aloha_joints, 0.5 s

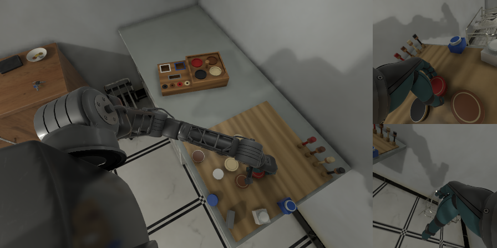R joints -54 54 47 131 58 -57 14, 367 -465 929, 0 0 -100, 100 0 0, 96, tips 15 -12 123, 21 106 124, 4 106 125, -13 107 122. L joints 15 24 -39 106 15 -68 24, 503 87 792, -1 0 -100, -94 35 1, 61, tips 15 -9 124, 24 -85 125, 6 -86 125, -10 -40 66. Torso joints 357. Base. Head 72 64. Camera 179 59 1500, 14 42 -90, 95 -31 0
[0.270, 0.420, -0.677, 1.845, 0.264, -1.184, 0.414, 0.64, 0.015, -0.009, 0.124, 0.024, -0.085, 0.125, 0.006, -0.086, 0.125, -0.010, -0.040, 0.066, -0.951, 0.948, 0.820, 2.280, 1.018, -1.002, 0.246, 1.00, 0.015, -0.012, 0.123, 0.021, 0.106, 0.124, 0.004, 0.106, 0.125, -0.013, 0.107, 0.122, 0.357, 0.000, 0.000, 0.000, 1.255, 1.117]

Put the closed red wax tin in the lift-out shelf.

[0.270, 0.420, -0.677, 1.845, 0.264, -1.185, 0.414, 0.41, 0.016, -0.016, 0.124, 0.024, -0.079, 0.125, 0.006, -0.080, 0.125, -0.010, -0.040, 0.066, -0.951, 0.948, 0.820, 2.280, 1.018, -1.001, 0.246, 1.00, 0.015, -0.012, 0.123, 0.021, 0.106, 0.124, 0.004, 0.106, 0.125, -0.013, 0.107, 0.122, 0.357, 0.000, 0.000, 0.000, 1.253, 1.117]
